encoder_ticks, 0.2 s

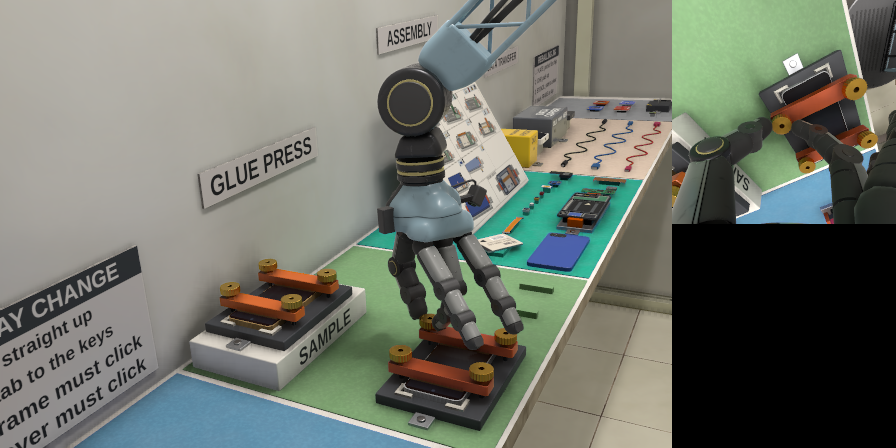R joints 27 33 46 114 -28 49 -135, 616 99 909, -7 2 -100, -98 17 7, 24, tips 0 -27 176, 30 124 157, 0 20 178, -30 124 157. Torso joints 433. Base. Camera 33 704 1334, 74 -58 -34, -63 -77 -7
2354,2420,2569,3349,1730,2606,507,24,0,-27,176,30,124,157,0,20,178,-30,124,157,433,0,0,2048

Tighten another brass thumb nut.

2354,2420,2569,3349,1730,2606,508,0,0,-3,166,30,118,162,0,-10,162,-30,117,163,433,0,0,2048
